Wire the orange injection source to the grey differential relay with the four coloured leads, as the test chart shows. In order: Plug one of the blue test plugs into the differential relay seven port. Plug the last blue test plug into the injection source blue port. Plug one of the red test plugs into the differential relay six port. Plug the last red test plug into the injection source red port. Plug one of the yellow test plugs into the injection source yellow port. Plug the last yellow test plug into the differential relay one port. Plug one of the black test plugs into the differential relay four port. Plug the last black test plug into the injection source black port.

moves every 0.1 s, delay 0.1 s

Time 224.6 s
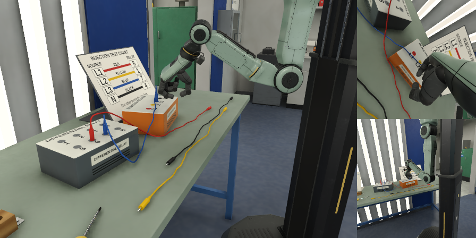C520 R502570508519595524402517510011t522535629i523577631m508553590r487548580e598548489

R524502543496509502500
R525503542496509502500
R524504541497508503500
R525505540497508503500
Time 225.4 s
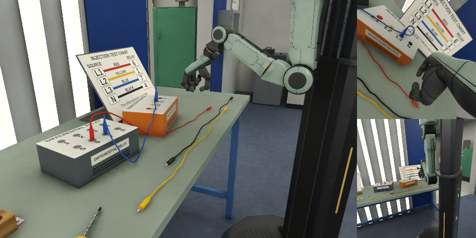C520 R524575544513599507407509535011t522535629i523577631m508553590r487548580e607547482

R528512538500510505500
R529514537500510506500
R525520532500508505500
R519526524501506504500
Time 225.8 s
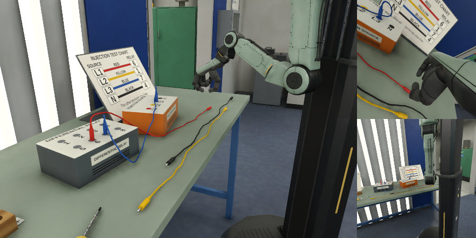C520 R536581560504600504412502548011t522535629i523577631m508553590r487548580e606547478

R511526514501504502500
R504522505
R500514500
R499506499
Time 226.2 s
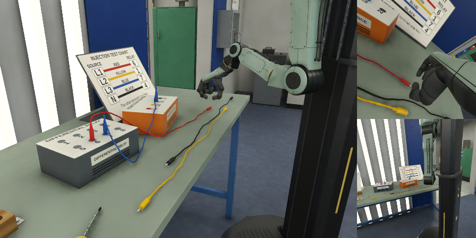C520 R539591563502600504414500551011t522535629i523577631m508553590r487548580e606547475

hold
hold
hold
R498503496
R496507491
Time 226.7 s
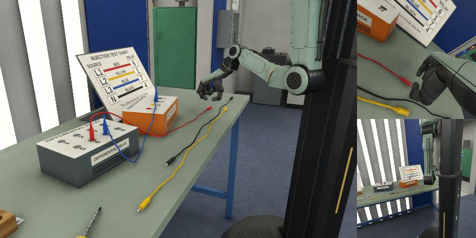C520 R539591563503600504414500551011t522535629i523577631m508553590r487548580e607547475

R495511488500499500500
R495514489
R497517493
R499518497
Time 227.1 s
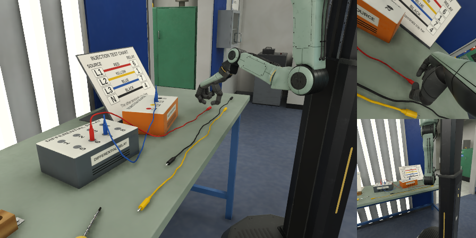C520 R537597558503600504413500550011t522535629i523577631m508553590r487548580e609546473

R500514499
R500510500
hold
R501503499
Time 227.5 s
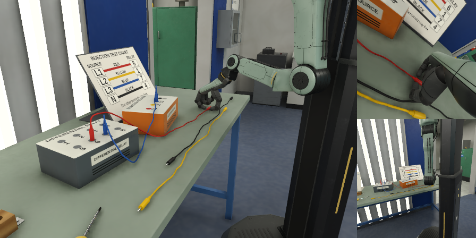C520 R536602558503600505413500550010t522535629i524576629m508553590r487548580e610546472

Rt500502500i500498501
Rt500504500i500496501
hold
Rt500503500i500496501
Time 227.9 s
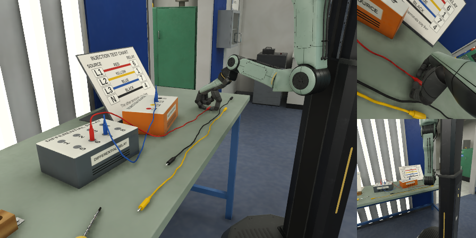C520 R536602558502600505413500550005t522538628i524573629m508553590r487548580e610546472

Ri500496501
R500503499t500502500
Rt500503500i500497501
Rt500500501i500496501
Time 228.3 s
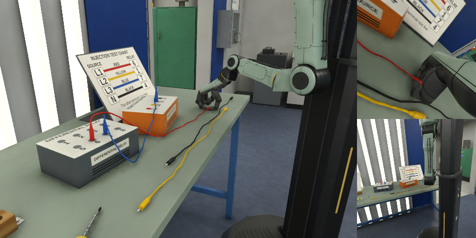C520 R536602558502600505413500550001t522541629i524569630m508553590r487548580e610546472

Rt500503498i500498499m500500499r500500499
Rt502512494i502491495m500500497r500500497
Rt503520489i504484490m500499496r500500496
Rt503520489i504482490m500500496r500500496
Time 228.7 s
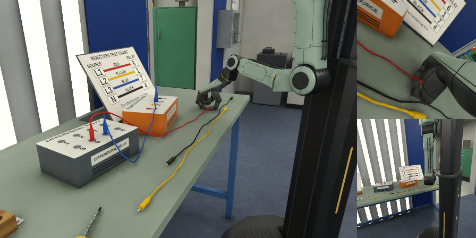C520 R536602558502600505413500550000t523543627i525568629m508553587r487548577e610546472

Rt503520489i504481489m500500496r500500496
R501503499m500500496r500500497
Ri504480488m500500496r500500497
Rm500500496r500501497
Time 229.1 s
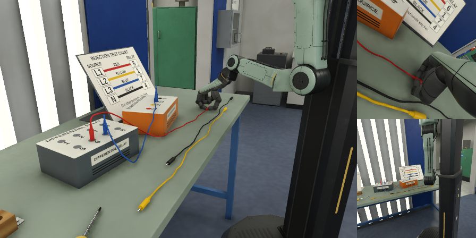C520 R536602558502600505413500550000t523544627i525568629m508553582r487548573e610546472

hold
Rt503519490m500500497r500501497
hold
Rm500501497r500501498
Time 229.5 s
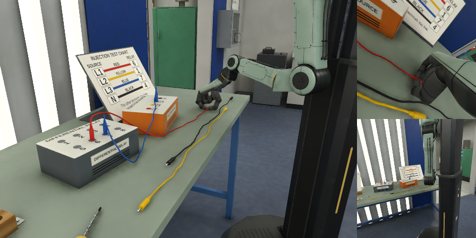C520 R536602558502600505414499550000t523544627i525568629m508553578r487550569e610546472

R501504499
Rr500502499
hold
R501497499
R500484500500500500500
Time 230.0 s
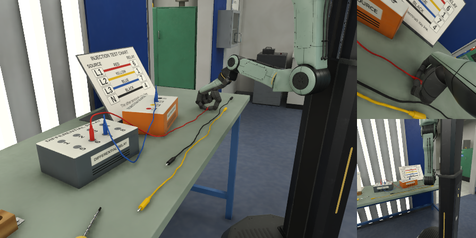C520 R536601558502600504413500550000t523544627i525567630m508554576r487552568e610546472

R496470500499501501500
R490461498497501502500
R480459493495503504500
R467460486493507507500
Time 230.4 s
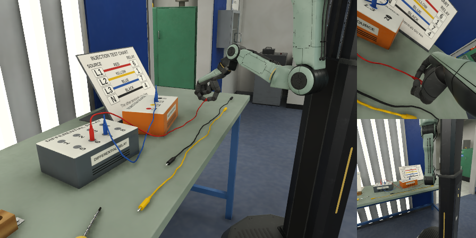C520 R532586556499600501415498553000t523544627i525567630m508554576r487552568e609547475

R459462480492509510500
R456466475491509512500
R455468473491509514500
R456469472492510515500t503519490i504480486
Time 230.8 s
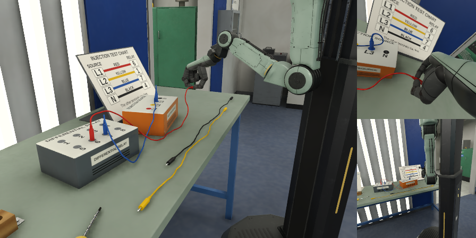C520 R512570545481598490424492565000t523544627i525567630m508554576r487552568e608547481

R457470471491510516500
R457470469491509517500
R457470468490509517500
R458471468490509517500
